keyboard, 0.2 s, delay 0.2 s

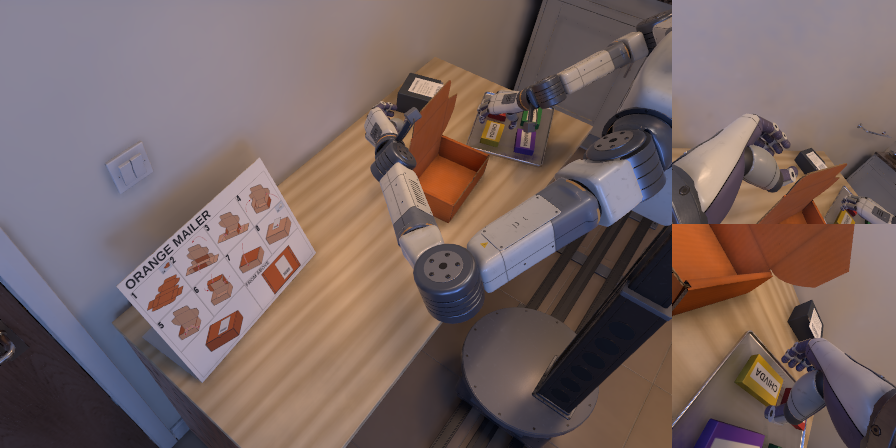R 486 1038 1212, 15 93 35, -92 0 39, 71, tips 15 4 124, 21 89 125, 4 90 126, -12 90 122, -28 92 108. L 147 791 949, 55 39 74, 76 13 -64, 29, tips 15 -25 125, 21 -69 125, 4 -69 125, -13 -70 122, -27 -72 109. Base. Camera 1103, 0 78 62, 100 0 0

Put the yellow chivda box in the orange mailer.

R> f6 x1
